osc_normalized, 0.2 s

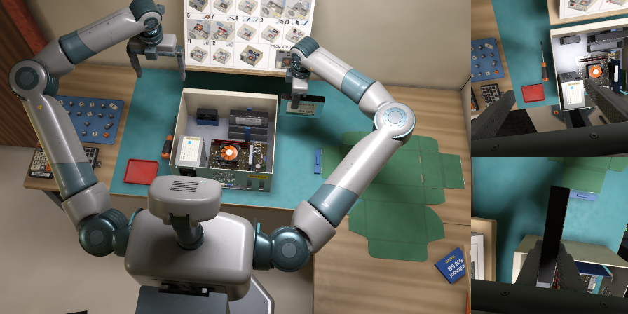R 645 -256 1109, 0 1 -100, -100 0 0, 26. L 598 180 1270, 0 0 -100, 0 -100 0, 128. Base. Camera -242 -151 2401, 45 5 -89, 10 -100 -1

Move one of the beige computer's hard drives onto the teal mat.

[-0.004, -0.025, -0.290, 0.000, 0.000, 0.000, 1.00, 0.000, 0.000, 0.000, 0.000, 0.000, 0.000, -1.00, 0.000, 0.000, 0.000]
